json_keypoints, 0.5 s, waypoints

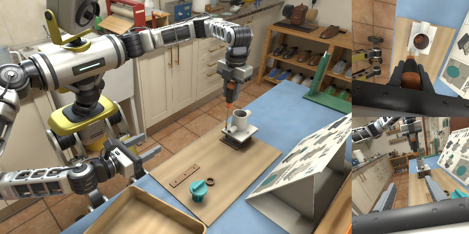R 423 -3 989, 0 100 -6, 100 0 1, 65. L 464 335 1031, 0 0 -100, 100 -4 0, 29. Base. Camera 881 -318 1494, -59 55 -60, 69 73 -1
{"right": {"points": [422.5, -123.0, 996.5, 380.0, -3.2, 988.8, 465.3, -3.3, 989.3]}, "left": {"points": [464.6, 334.8, 1151.4, 488.6, 334.0, 1031.3, 439.8, 335.7, 1031.5]}, "base": [0.0, 0.0, 0.000]}

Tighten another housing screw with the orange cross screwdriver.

{"right": {"points": [421.5, -122.9, 996.2, 378.9, -3.1, 988.6, 464.3, -3.2, 989.0]}, "left": {"points": [464.4, 334.9, 1152.1, 472.7, 352.3, 1032.1, 455.5, 317.4, 1032.1]}}
